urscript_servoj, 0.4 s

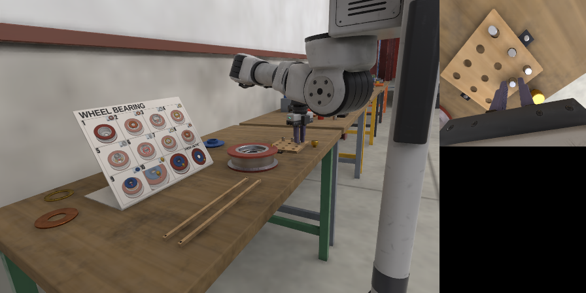R joints 24 101 106 87 78 74 -78, 485 -520 34, 1 -1 -100, -49 -87 1, 23. Torso joints 624. Base. Camera 127 597 324, 56 -79 -25, -82 -56 -7
servoj([0.4114, 1.7684, 1.8573, 1.5171, 1.3680, 1.2923, -1.3607])
rq_move(202)
set_torso([0.624])
set_base([0.000, 0.000, 0.0000])

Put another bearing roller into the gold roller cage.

servoj([0.4105, 1.7685, 1.8574, 1.5185, 1.3687, 1.2916, -1.3562])
rq_move(232)
